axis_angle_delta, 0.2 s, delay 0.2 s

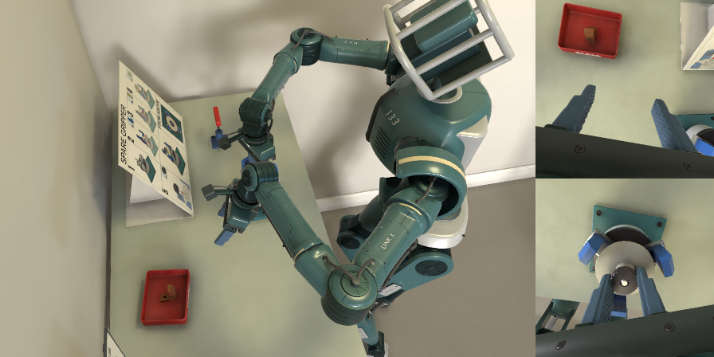R 442 65 1005, -1 0 -100, 70 -71 0, 29. L 479 300 1055, 44 7 -89, 15 -99 0, 70. Base. Camera 250 908 2006, 12 -63 -77, -98 -18 -1

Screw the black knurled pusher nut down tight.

right position: 0.1 0.0 0.0; rotation: -0.02 -0.03 -1.00 20.2; gripper: 1.7
left position: 0.0 0.0 0.0
base: 0.0 0.0 0.0
